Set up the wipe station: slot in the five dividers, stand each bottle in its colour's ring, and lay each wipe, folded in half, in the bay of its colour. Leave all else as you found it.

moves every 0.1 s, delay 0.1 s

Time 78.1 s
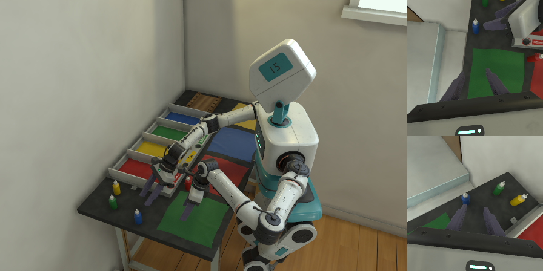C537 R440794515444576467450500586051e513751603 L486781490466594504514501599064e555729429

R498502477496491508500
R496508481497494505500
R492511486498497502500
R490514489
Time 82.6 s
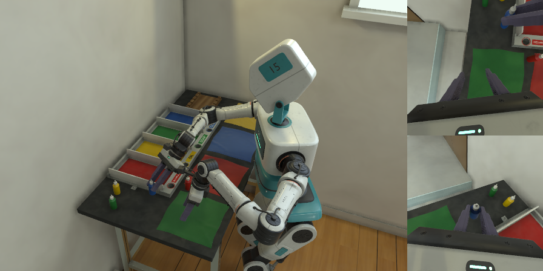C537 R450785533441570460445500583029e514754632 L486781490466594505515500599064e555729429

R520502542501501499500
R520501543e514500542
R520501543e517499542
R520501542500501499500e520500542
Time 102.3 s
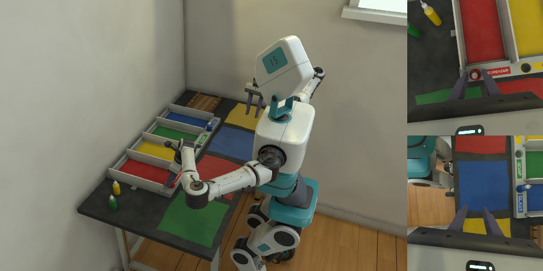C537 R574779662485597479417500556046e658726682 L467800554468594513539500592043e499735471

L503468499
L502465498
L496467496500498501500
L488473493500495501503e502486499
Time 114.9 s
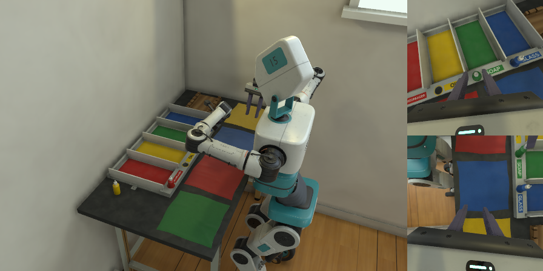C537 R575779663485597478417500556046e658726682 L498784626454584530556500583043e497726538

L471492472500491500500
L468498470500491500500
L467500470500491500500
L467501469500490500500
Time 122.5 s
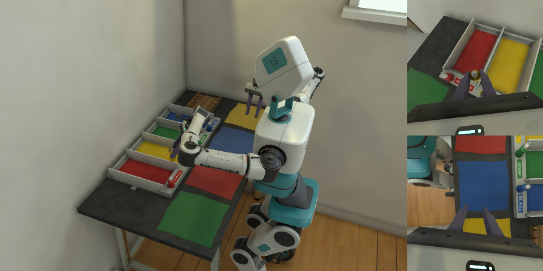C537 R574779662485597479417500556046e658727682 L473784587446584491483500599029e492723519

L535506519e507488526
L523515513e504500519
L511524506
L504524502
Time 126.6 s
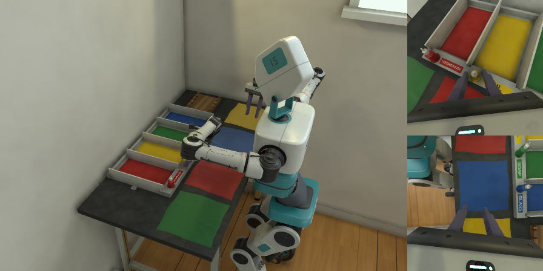C537 R574779662485597479417500556046e658727682 L482803591446584491483500599043e493729529

L503479501
L505470501
L506465500
L506464499500501500500e505471497
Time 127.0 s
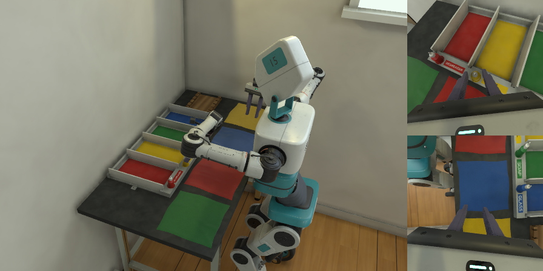C537 R574779662485597479417500556046e658727682 L483792592446584491483500599043e494722528

L507465496500503500500e506468493
L508470494500508499500e503477485
L508476492499513498500
L508479490499515498500
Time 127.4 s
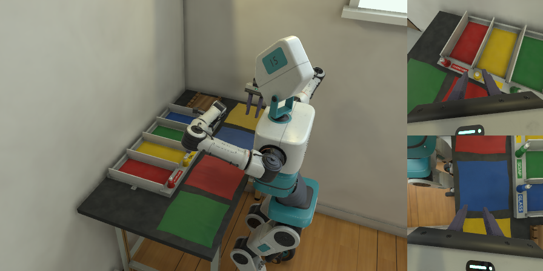C537 R574779662485597478417500556046e658726682 L487776589446584497495500600043e495712522

L509480489500516498500
L510480489500516498500
L509480489499515498503
L508483491499513498500
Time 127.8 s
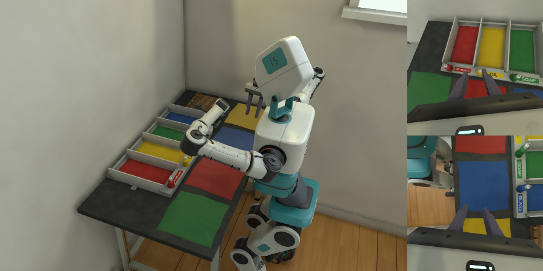C537 R574779662485597478417500556046e658726682 L491768585449586509517500599043e495708509

L506487493500510499500
L504492495500506499500
L503495497500503499500
L501498499500502500500
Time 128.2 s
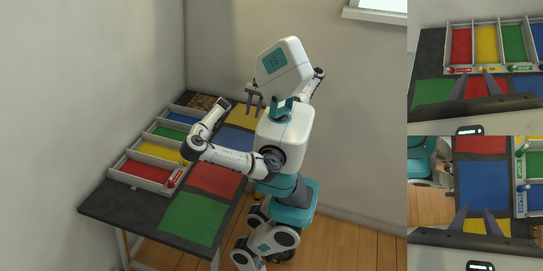C537 R574779662485597478417500556046e658726682 L493763582452587516531500595046e495708503

hold
L500500500
hold
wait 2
B500500504
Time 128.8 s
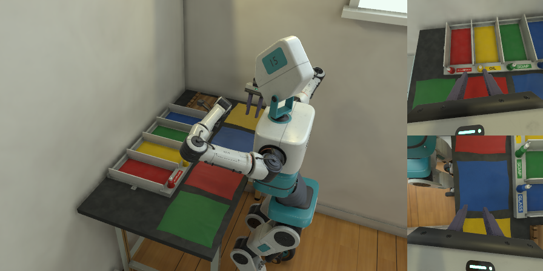C537 R574779662485597479417500556046e658726682 L494763582452586516532500595046e495708502

B500500515
B500500530
L499500499 B500500544
R499500499 B500500555
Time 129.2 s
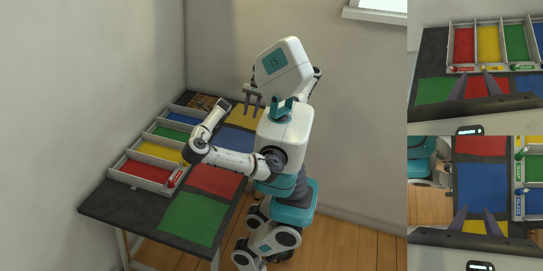C537 R568779660487597478414500551046e648726686 L492763575451586513525500597046e500708493

L500500499 B500500564
R499500500 B500500568
L500500499500499500500 B500500568
B500500564
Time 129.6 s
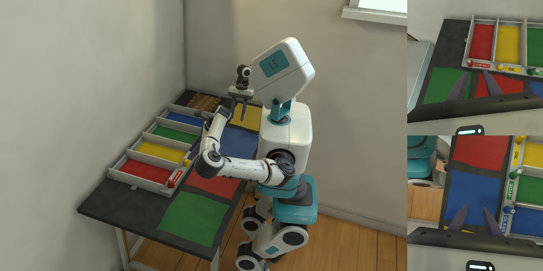C537 R545779650492597475405500530046e620727693 L491763549450586502503500600046e515708474

B500500557
B500500546
B500500533
R501500501 L500500501 B500500518
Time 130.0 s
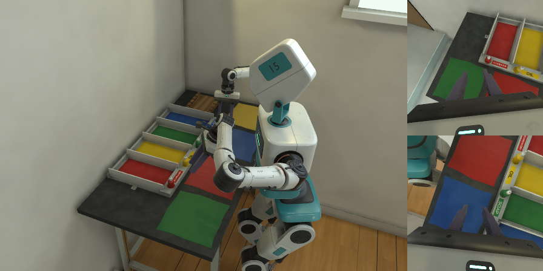C537 R532779640496597474401500516046e600727694 L493763533450586494488500599046e529708462

hold
L500500502
hold
hold
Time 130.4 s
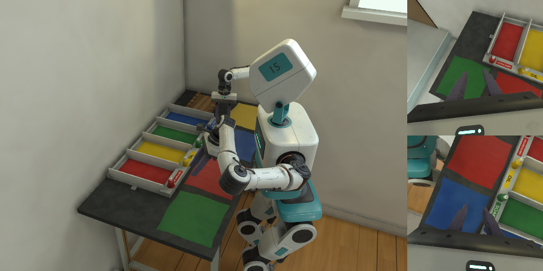C537 R532779640496597474401500515046e599727693 L494763533450586494487500599046e529708462

hold
hold
L502502502501500499500
L506504504502501497500
L510507507503502495500e501499499
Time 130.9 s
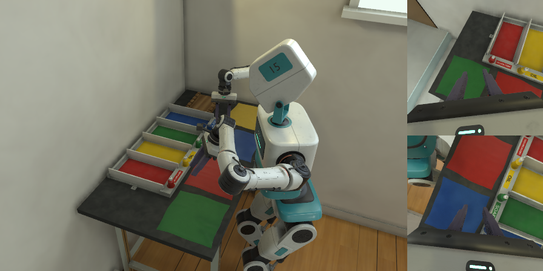C537 R532779640496597474401500515046e599727693 L495764533452587495487499599046e529708462

L513509510504502493500e502496500
L518511512505502491500e502497499
L522513515506502489500e501499499
L527513518508502487500e501499499
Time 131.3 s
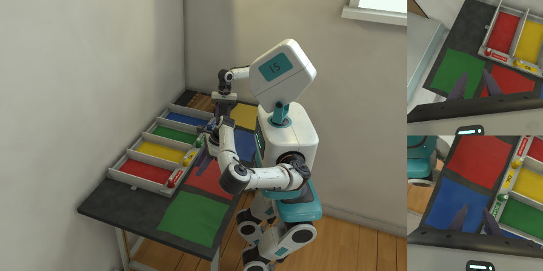C537 R532779640496597474401500515046e599727693 L503769539464593503490493599046e530707462

L532511521510502485500e502499498
L536509524511502483500e502498498
L540507526513501481500e503498497
L542503529515499480500e503498496
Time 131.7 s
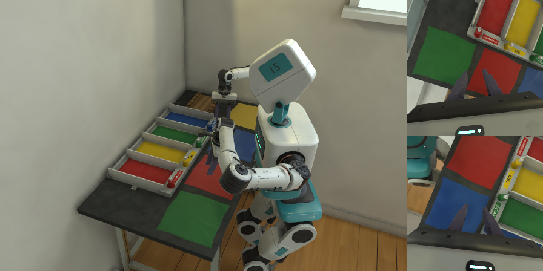C537 R532779640496597474401500515046e599727693 L516773547485597516489482598046e531706461

L544497531516497479500e503499497
L544490534517495477500e503499497
L541483536518493476500e503499497
L536475538519490475500e503498496
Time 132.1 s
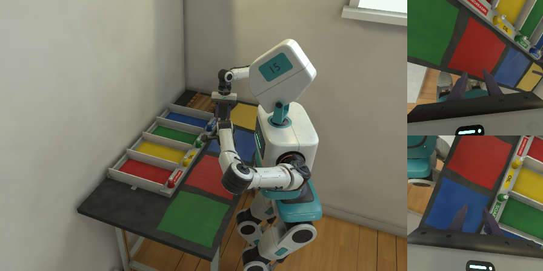C537 R532779640496597474401500515046e599727693 L537769563518589543471463588046e532705460

L530468539519487474500e503499496
L521463539519484474500e503499496
L509458539519481473500e504498495
L495456536519478473500e504499495
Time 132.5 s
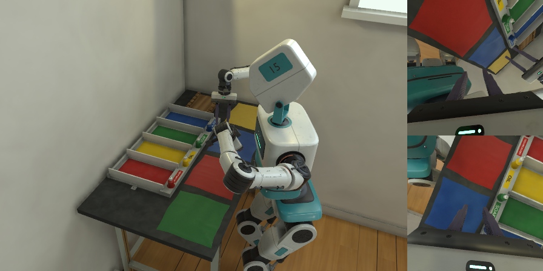C537 R532779640496597474401500515046e599726693 L547753581534562571436460566046e534703459

L480457533518475474500e504499495
L467459527516472474500e503501495
L455465520513469474500e503501495
L444473513512467473500e503501496
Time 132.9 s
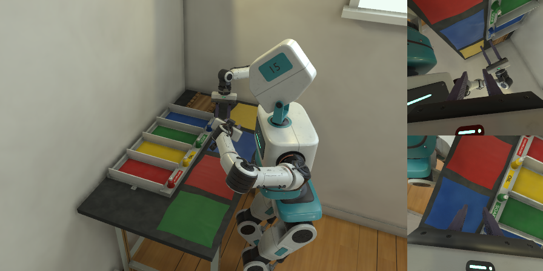C537 R532779640496597474401500515046e599726693 L534736593517532593405482524046e535702457

L436481505510466473500e502501497
L431490496508465472500
L430499488507464471500e498506497
L433509481506465468500e496509499
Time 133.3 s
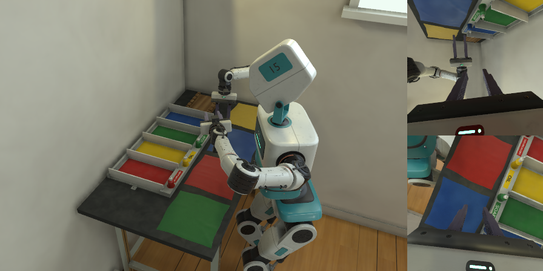C537 R532779640496597474401500515046e599727693 L504731592477521595407525472046e535703456

L439518476505466466500e494512500
L447525473505466464500e491515501
L458531472505468463500e489519502
L471536473505470462500e489520502
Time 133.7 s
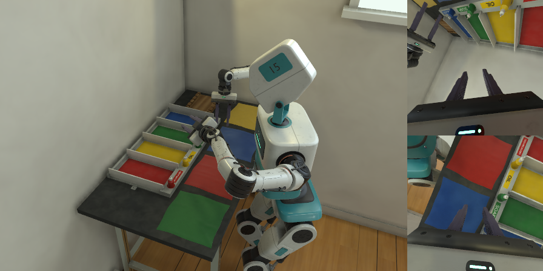C537 R532779640496597474401500515046e599726693 L480741581448537577458567439046e532709456

L484540475505472460500e489522503
L496541477504475460500e490523502
L508540480503478461500e491522503
L519536483502481462500e492521504
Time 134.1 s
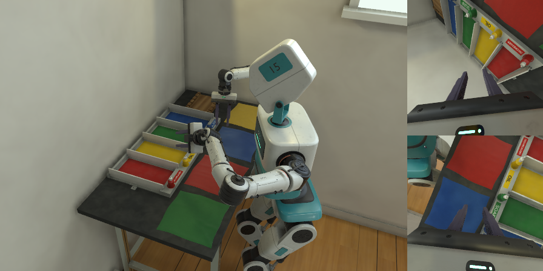C537 R532779640496597474401500515046e599727693 L477757572451561562520577439046e528719457

L527532485501484464500e493524503
L531527487500487466500e494521504
L534521489499490468500e495519504
L535514490498492471500e496519503
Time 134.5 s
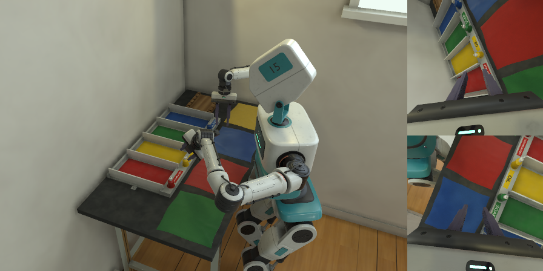C537 R532779640496597474401500515046e599726693 L489770565477582553570552450046e525729458

L534509491498494474500e497517503
L532506492498496477500e498515502
L528503493498497480500e498513503
L524500494498499483500e498511503
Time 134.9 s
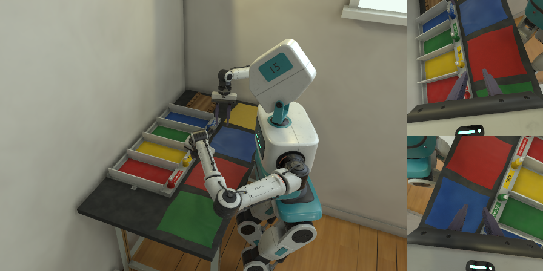C537 R532779640496597474401500515046e599726693 L505774561508587549589516457046e524736459

L519499495499500486500e499508502
L514498496499500490500e499507502
L510498497499500494500
L505499498500500496500
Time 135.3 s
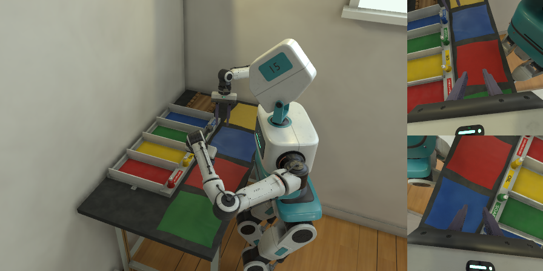C537 R532779640496597474401500515046e599726693 L512773559522585548590501457046e524739460

L501500499
hold
hold
R500502497501501500500 L500502500
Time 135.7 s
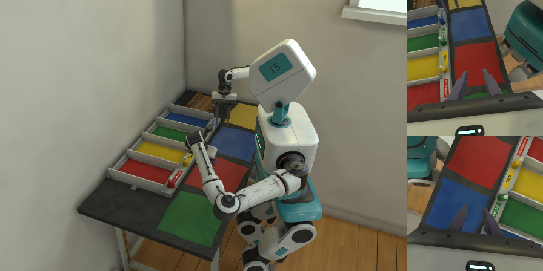C537 R532779640496597474401500515046e599726693 L512773559523585548590500457046e524739460

R500503492503501499500 L501504501
R500506485506502498500 L501508501
R500510480509504497500 L501511501
R500512475512505496500 L501513502
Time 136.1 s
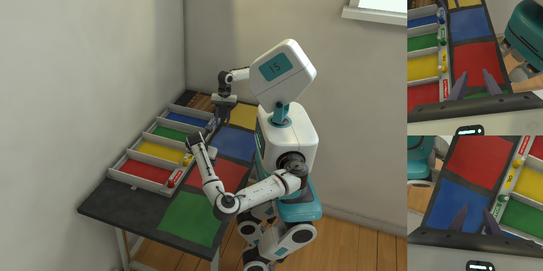C537 R532782634498599483402501519046e587731695 L513776559523585548590500457046e524741460

R500513471513505496500 L501515502
R499513469513506496500e418536477 L501516502
R500512469513506496500e423522467 L502516502
R500511470513505496500e431510460 L502516502
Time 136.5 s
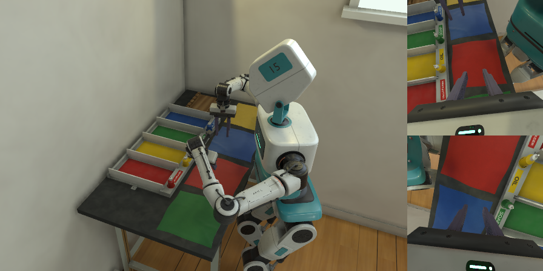C537 R531787621504600503404503527046e552745685 L514783560523585548590500457046e525744460

R500512469513505496500e439501457 L502516502499500501500
R500512469513506496500e447492455 L502516502
R501511470513506496500e454489451 L502516502
R501512469513506496500e460489449 L502515502
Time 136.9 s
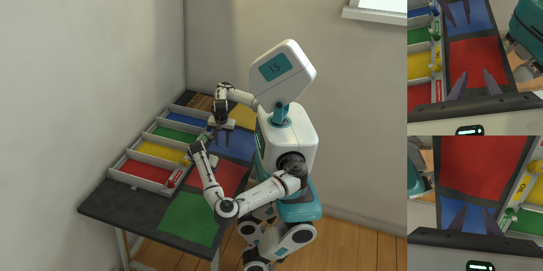C537 R531792609510597521406502535046e528743665 L514789561523585547590500457046e525747460

R501513470512505496500e468486451 L501516501
R501516476509504497500e479485461 L501520501
R501521482507503498500e486488471 L501524501
R500524489503502499500e492491482 L501526501500499500500
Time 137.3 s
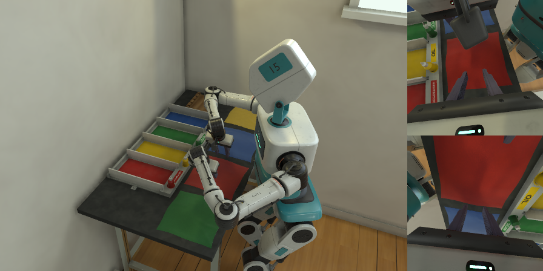C537 R532798598518591537409501542046e516738646 L515798561523585547590500456046e526751460

R499523495e497494493 L500525501
R500520499e499495498 L500520501
R501516500e500493499 L501516500
R500511500e500492499 L500511499
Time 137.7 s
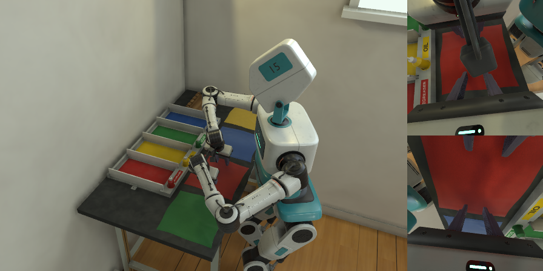C537 R532808596519590539410500543046e515735643 L515808562523585547590500457046e527756460

R499506500e500493499 L500507500
hold
hold
hold
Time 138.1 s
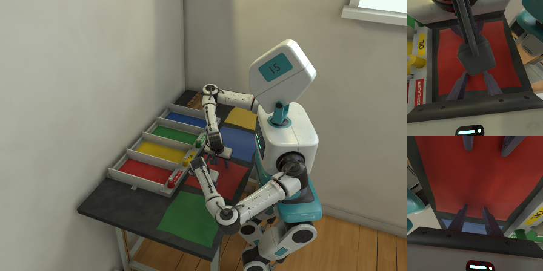C537 R531811596519591538410500543046e515733643 L515810562522585547590500457046e527757460

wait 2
R500502500
L500501500
R500502500
R500503500
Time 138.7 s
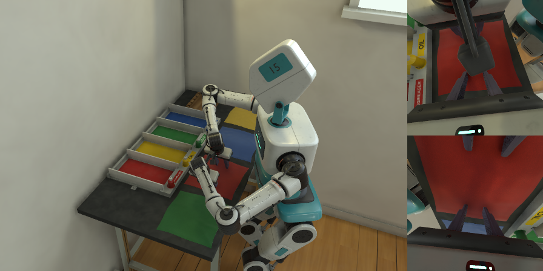C537 R531811596519591538410501543046e515733643 L515811562522585547590500457046e527757460

R500503500
R500503500
R500503500500500500497 L500501500
R500503500500500500496
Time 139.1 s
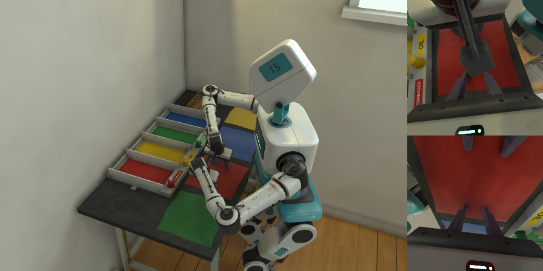C537 R531812596518591538410500543046e515734643 L515811562522585547590500457046e527757460

R500503500500500500509
hold
hold
hold
hold
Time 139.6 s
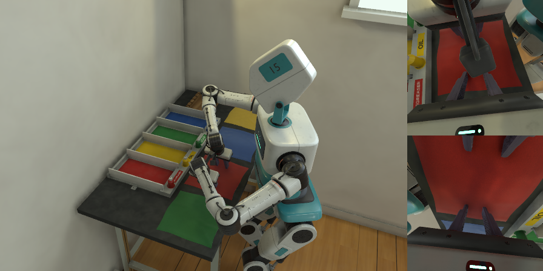C537 R531812596518590538410500543044e515734643 L515811562522585547590500457046e527758460

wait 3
L499502500
R500504500
L500502500
L500502500500500500497
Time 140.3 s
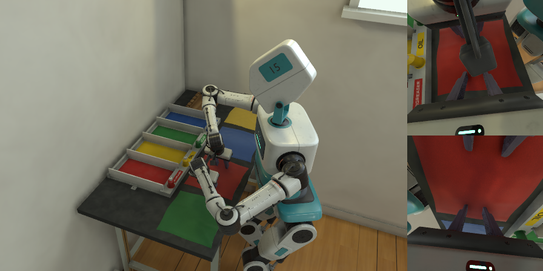C537 R531812596518590538410500543044e515734643 L515811562522585547590500457046e527758460

L500502500500500500508
hold
L500503500500500500510
R500504500500500500490 L500503500500500500490
R500504500500500500490 L500503500500500500490
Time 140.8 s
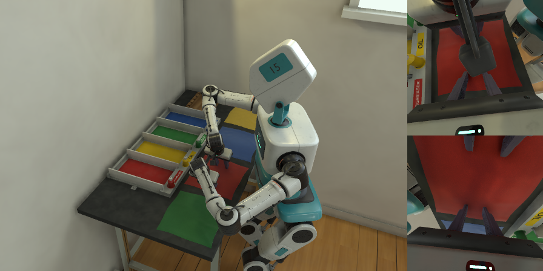C537 R531812596518590539410500543044e515734642 L515811562522585548590501457054e527758460

R500504500499500500490 L501503499500500500490
L501503499500500500490
L499503500499500500490
R500504500500500500492
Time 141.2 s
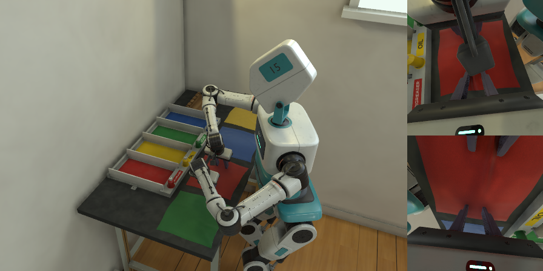C537 R531812595518591538410500543035e515734643 L515811562522585548590500457044e528758460

hold
hold
L500503500500500500500
R499500500 L499500500
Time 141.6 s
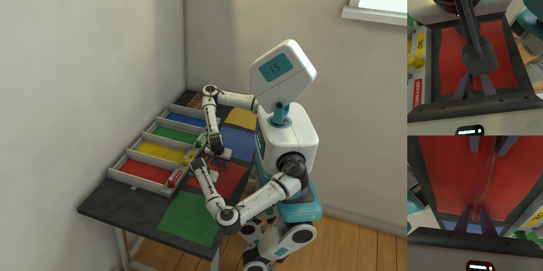C537 R531812595518590539410500543028e515734642 L515811562522585548590500457030e527758460

hold
R500501500500500500503
hold
hold
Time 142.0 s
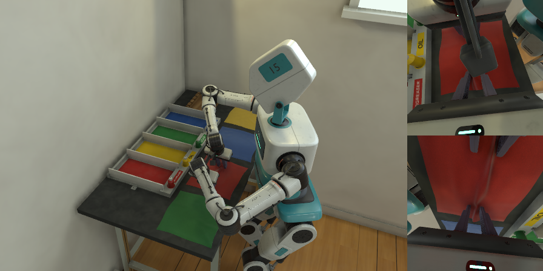C537 R531812595518591538410500543027e515734642 L515811562522585547590500457030e527758460

hold
R500502501500500500496 L500501500
R500503501 L500502500
R500504500 L500503500
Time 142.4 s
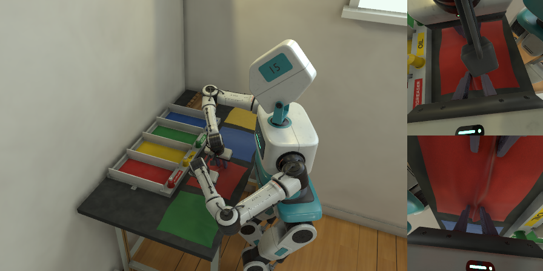C537 R531812595518591538410500543028e515734642 L515811562522585548590500457030e527758460

hold
R500505501
hold
R500504501
R500504501500500500490 L500503500500500500490
R500504501500500500490 L500503500500500500490
R500504501500500500490 L500503500499500500490
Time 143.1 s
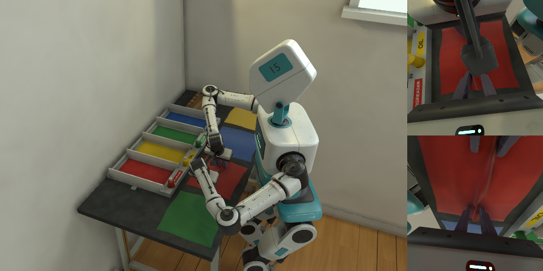C537 R531812595518590539410500543027e515734642 L515811562522585548590500457026e528758460

hold
R500504501500500500491 L499503500500500500490
R500504501500500500491 L499503500500500500490
R500504501500500500491 L499503500500500500490
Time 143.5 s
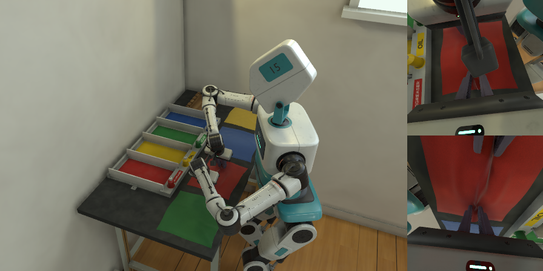C537 R531812595518590539410500543018e515734642 L515811562523585548590500457020e527758460

R500504501500500500491
hold
L500503500499500500494
L500503500499500500494
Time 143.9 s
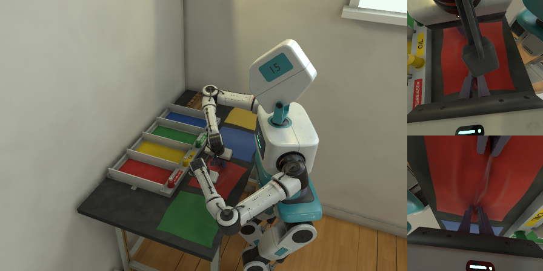C537 R531812595518590539409500543008e515734642 L515811562523585547590500457011e527758460

L499503500500500500494
hold
hold
hold
L500503500499500500490
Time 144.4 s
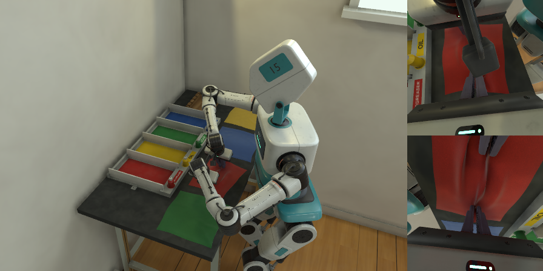C537 R531812595518590539410500543008e515734642 L515811562523585548590500457005e527758460

hold
R500505501
L499503499
R500504501
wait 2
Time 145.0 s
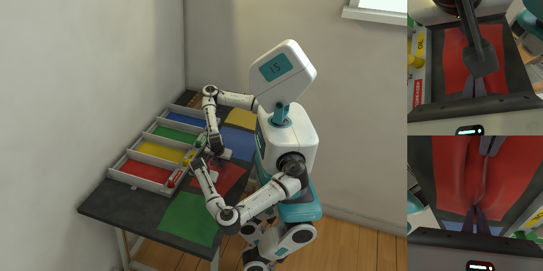C537 R531812595518590539409500543008e515734642 L515811562523585548590500457002e527758460

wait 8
R500505501
hold
R500504501
hold
hold
hold
hold
hold
hold
hold
R500505501
hold
R500504501
hold
hold
hold
hold
hold
hold
hold
R500505501
hold
hold
R500504501
hold
R500503501
R500502501
hold
R500502501500500500495
hold
hold
hold
hold
hold
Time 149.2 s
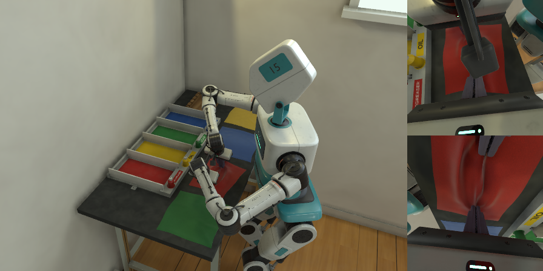C537 R531812595517591539409499542002e515734642 L515811562523585548590500457002e527758460

R502501501 L499501500
R502498501 L499499499
R501494501 L499495499
R501490501 L500490499
